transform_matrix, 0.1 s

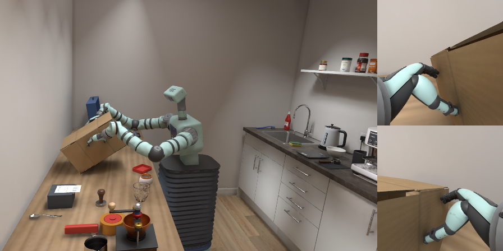R 663 -182 235, -9 70 -71, 99 2 -11, 81, tips 8 -9 102, 18 89 104, 3 89 105. L 638 118 220, 0 -71 -71, -99 -10 11, 81, tips 13 8 103, 17 -92 103, 4 -90 105. Base. Camera 644 1804 733, -32 -92 -21, -95 31 9
right matrix: 0.060 0.994 -0.090 0.663 0.714 0.021 0.700 -0.182 0.698 -0.106 -0.708 0.235; gripper: 0.081; thumb: 0.008 -0.009 0.102; index: 0.018 0.089 0.104; middle: 0.003 0.089 0.105
left matrix: 0.150 -0.989 -0.004 0.638 -0.701 -0.104 -0.705 0.118 0.697 0.108 -0.709 0.220; gripper: 0.081; thumb: 0.013 0.008 0.103; index: 0.017 -0.092 0.103; middle: 0.004 -0.090 0.105
base: 0.000 0.000 0.000

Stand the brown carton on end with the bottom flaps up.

right matrix: 0.172 0.969 -0.179 0.652 0.711 0.004 0.703 -0.174 0.682 -0.248 -0.688 0.244; thumb: 0.016 -0.007 0.102; index: 0.020 0.090 0.104; middle: 0.003 0.090 0.105
left matrix: 0.238 -0.964 -0.118 0.629 -0.697 -0.084 -0.712 0.119 0.677 0.252 -0.692 0.229; thumb: 0.020 0.008 0.102; index: 0.022 -0.089 0.104
